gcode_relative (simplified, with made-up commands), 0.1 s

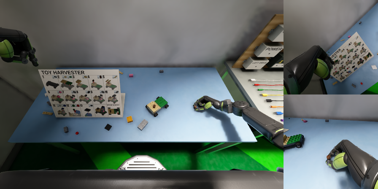R 464 -355 767, -8 67 -74, 99 11 -1, 4, tips 15 32 125, 16 58 126, 7 44 68, -10 41 60, -22 40 55. L 400 361 1172, 0 -1 -100, -98 18 0, 0, tips 21 -44 80, 18 -47 124, 6 -43 74, -10 -40 66, -22 -38 60. Base. Head 0 54. Camera 95 0 1415, 59 0 -81, 0 -100 0

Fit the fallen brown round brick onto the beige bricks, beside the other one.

T1 G91 G1 X0.0 Y0.1 Z-1.0 A0.0 B0.0 C0.0 S0.0
